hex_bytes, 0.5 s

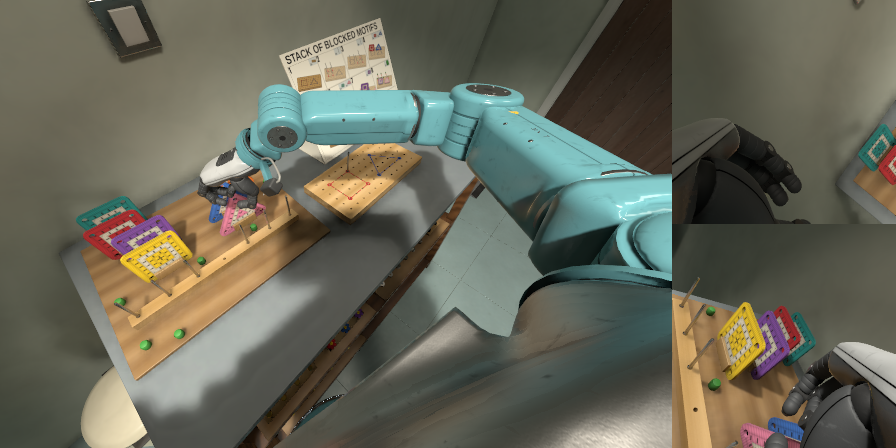R -201 383 340, -10 99 3, -99 -10 9, 9, tips 17 30 107, 18 65 108, 6 43 74. L -504 141 144, 0 100 0, 55 0 -83, 23, tips 15 -28 124, 24 -65 125, 6 -65 125. Base. Head -33 52. Camera 524, 0 79 61, 100 0 0

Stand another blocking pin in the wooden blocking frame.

C12B618B87EA883529E74800800800800800800800800800800800800800800800C33800800800800800800800800800800800800800800
